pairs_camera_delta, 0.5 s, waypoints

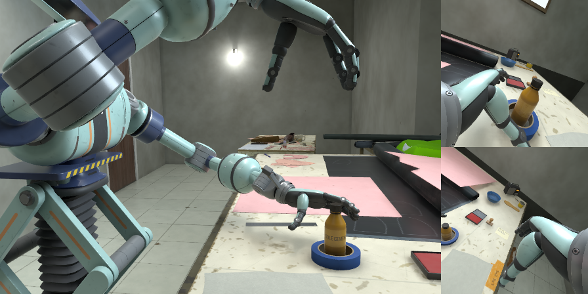R 132 -97 540, 2 99 14, 98 0 -19, 96, tips 15 -12 123, 21 106 124, 4 106 125, -13 107 122. L 261 190 880, 17 63 -76, -98 22 -4, 96, tips 15 36 107, 21 -130 107, 3 -130 109, -12 -130 105. Camera 391, -3 -99 -14

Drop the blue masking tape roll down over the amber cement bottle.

R: position x=+0 y=+0 z=+0 rotation rx=-0.1 ry=+0.0 rz=-0.1 | L: position x=-15 y=-81 z=+36 rotation rx=-0.4 ry=+0.0 rz=+0.3 thumb thumb_x=+0 thumb_y=+0 thumb_z=+0 index index_x=+0 index_y=+0 index_z=-1 middle middle_x=+0 middle_y=+0 middle_z=+0 ring ring_x=+0 ring_y=+0 ring_z=+0
